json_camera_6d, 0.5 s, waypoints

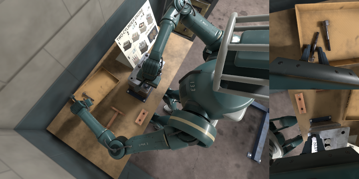R 68 -23 719, 0 32 95, -89 -43 15, 16. L -332 108 892, -15 6 99, 85 -51 16, 26. Base. Camera 898, -1 -32 -95
{"right": {"position": [0.068, -0.023, 0.719], "rotation": [-0.456, 0.843, -0.283, -0.890, -0.431, 0.150], "gripper": 0.016}, "left": {"position": [-0.332, 0.108, 0.892], "rotation": [-0.511, -0.859, -0.026, 0.847, -0.508, 0.156], "gripper": 0.026}, "base": [0.000, 0.000, 0.000]}

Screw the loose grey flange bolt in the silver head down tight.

{"right": {"position": [0.068, -0.023, 0.719], "rotation": [-0.998, -0.051, 0.024, 0.056, -0.946, 0.320], "gripper": 0.000}, "left": {"position": [-0.332, 0.108, 0.892], "rotation": [-0.511, -0.859, -0.026, 0.847, -0.508, 0.156], "gripper": 0.026}, "base": [0.000, 0.000, 0.000]}
